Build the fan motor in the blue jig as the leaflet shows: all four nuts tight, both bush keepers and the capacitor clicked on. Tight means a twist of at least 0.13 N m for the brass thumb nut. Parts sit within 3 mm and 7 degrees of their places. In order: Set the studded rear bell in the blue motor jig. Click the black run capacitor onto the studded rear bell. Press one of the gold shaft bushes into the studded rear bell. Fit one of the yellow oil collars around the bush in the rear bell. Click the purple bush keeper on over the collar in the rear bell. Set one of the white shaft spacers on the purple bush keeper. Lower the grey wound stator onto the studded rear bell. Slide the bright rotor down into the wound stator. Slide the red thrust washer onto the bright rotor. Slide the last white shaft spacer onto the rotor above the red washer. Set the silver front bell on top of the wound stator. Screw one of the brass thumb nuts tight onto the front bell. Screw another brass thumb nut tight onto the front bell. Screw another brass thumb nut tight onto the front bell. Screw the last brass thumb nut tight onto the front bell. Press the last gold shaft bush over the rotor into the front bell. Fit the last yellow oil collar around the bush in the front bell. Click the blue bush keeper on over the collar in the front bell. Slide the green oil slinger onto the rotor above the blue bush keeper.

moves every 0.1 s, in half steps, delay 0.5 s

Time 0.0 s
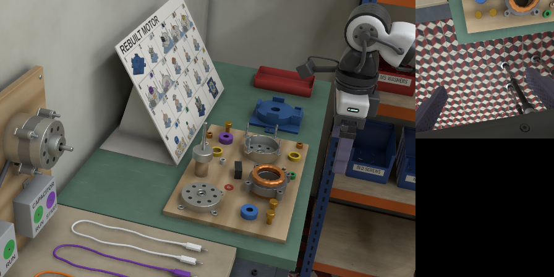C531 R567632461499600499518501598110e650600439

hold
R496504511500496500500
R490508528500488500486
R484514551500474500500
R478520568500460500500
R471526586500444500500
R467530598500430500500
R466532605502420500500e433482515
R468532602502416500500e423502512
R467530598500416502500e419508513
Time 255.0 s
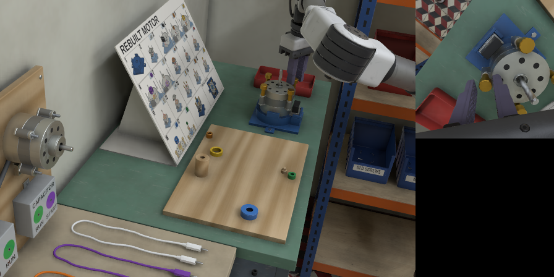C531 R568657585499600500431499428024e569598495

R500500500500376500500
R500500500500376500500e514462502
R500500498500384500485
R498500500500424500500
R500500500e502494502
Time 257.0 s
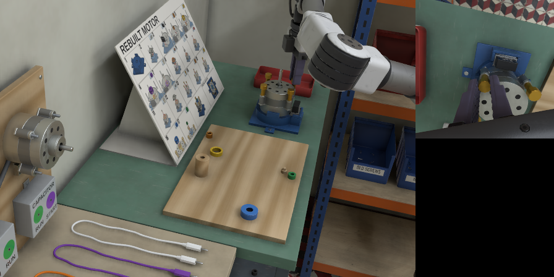C531 R568657585499600500506500400016e568603495

R500500502500542500500e495518505
R500500502500546500500
R501500504500572500500
R500500502500602500500e499500506
R500500502500620500500e500496502
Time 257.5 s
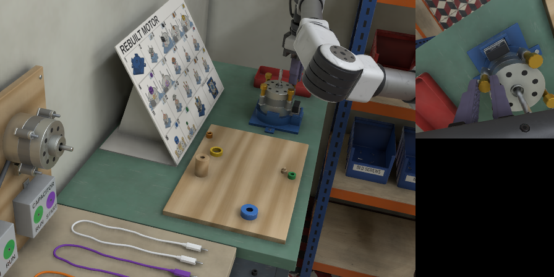C531 R568657585499600500444500417016e566609495

R500500502500622500500
R501500504500622500500e499500504
R503500504500622500500e500494502
R503500504500624500500
R502500502500624498500e500498502
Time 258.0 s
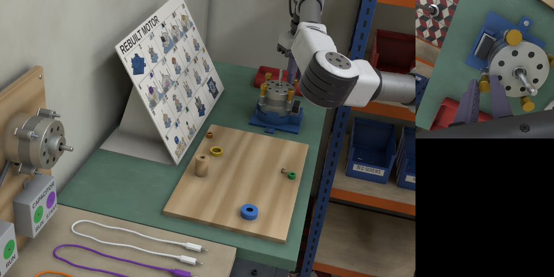C531 R568657585499600500406499467016e565612496

R502500502500624498500e502492500
R500500502500618498500
R500500500500454500500e498506500
hold
R500500500500426502500
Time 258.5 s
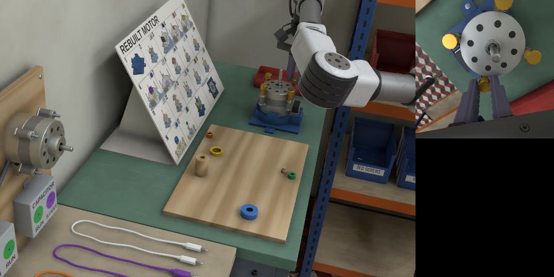C531 R568657585499600500426499568016e565613496

hold
hold
R500500500500524500500
R500500500500548500500
R500500500500562500500e504486499
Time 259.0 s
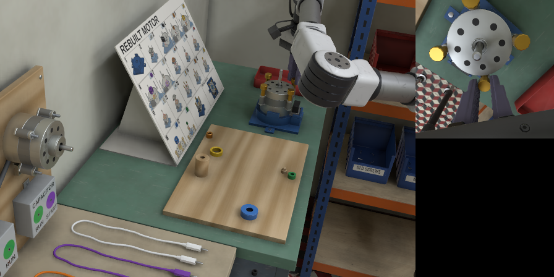C531 R568657585499600500437500577017e565612496

R500500500500560500500e506478497
R500500500500498500500e500500500
Re496514503
hold
hold
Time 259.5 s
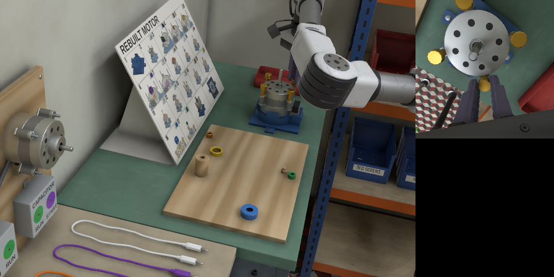C531 R568657585499600500453500588017e564613496

hold
R500500500500498500510
R500500500500498500509
hold
hold
hold
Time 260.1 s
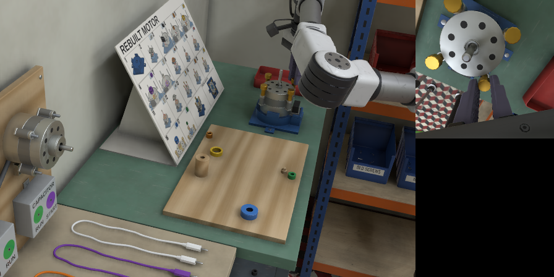C531 R568657585499600500458500591016e565613496

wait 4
R500482500
R497462496500498500503e508468497
R484442488e513458490
R466434477e515464481
R440442457e527456463
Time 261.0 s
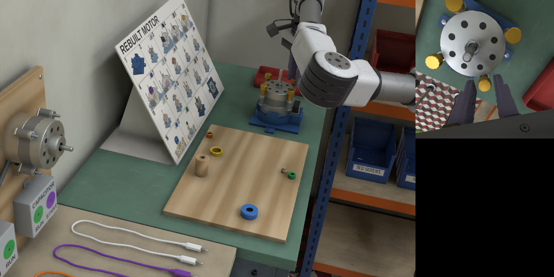C531 R568657585499600500457500590025e565612496

R417458438e533462450
R403476426e528486449
R399492425e519508456
R397502425500500500500e514514463
R397506425e519494469
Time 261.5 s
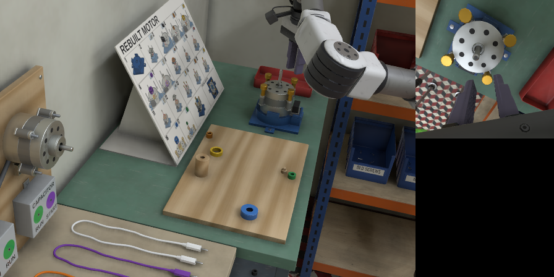C531 R565647582499600500456500590029e567606494

R399518425e517490477
R404534428
R415558439
R431578450
R454586465
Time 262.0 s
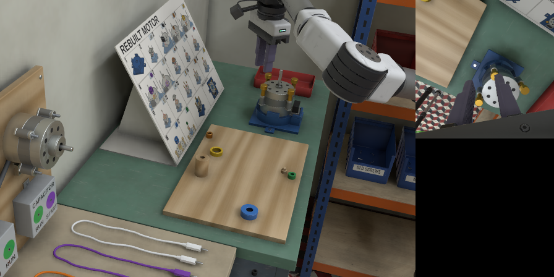C531 R541641565500600500456500590028e573603483

R470586478
R484576490
R493564495
R498548498
R500534500
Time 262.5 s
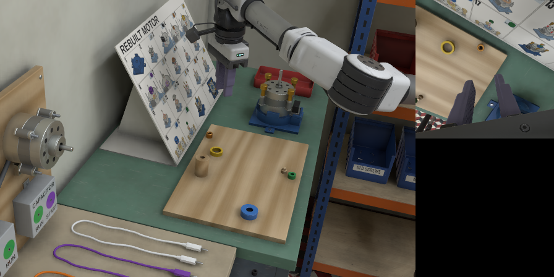C531 R518652548500600500456500590028e574607478

R500518500
R500506500502500500500
R500500500
hold
R500502502
